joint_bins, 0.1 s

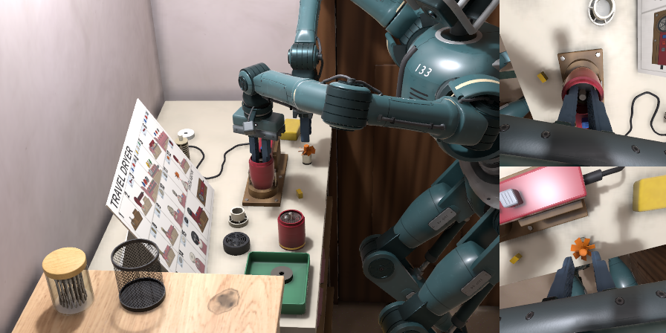R joints 129 23 -124 116 -62 62 90, 369 -79 87, 0 -1 -100, -25 -97 1, 27. L joints 112 16 -111 84 -67 78 121, 491 45 101, 0 -1 -100, 86 -51 1, 16. Torso joints 277. Base. Camera 561 1622 1077, -2 -85 -53, -100 7 -7

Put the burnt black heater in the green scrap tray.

128 128 128 128 128 128 128 63 128 128 128 128 128 128 128 0 128 128 128 128
